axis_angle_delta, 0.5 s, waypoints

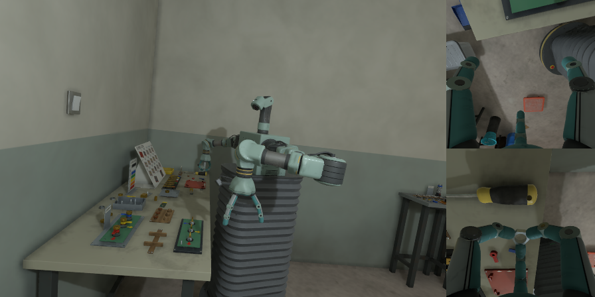R 116 -774 51, 0 0 -100, -69 73 0, 21, tips 0 -19 132, 16 9 132, -16 9 132. L 301 421 151, 0 0 -100, 7 -100 0, 142, tips 0 82 147, 71 -41 147, -71 -41 147. Base. Camera 675 1221 488, -33 -94 -11, -94 32 11

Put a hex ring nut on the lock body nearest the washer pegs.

right position: 5.4 11.6 3.3; rotation: 0.00 0.00 1.00 52.1; gripper: 0.6; thumb: 0.0 0.4 -0.2; index: -0.6 -0.3 -0.4; middle: 0.6 -0.4 -0.4
left position: 0.0 0.0 0.0; rotation: -0.98 -0.06 -0.17 0.1
base: 0.0 0.0 0.0
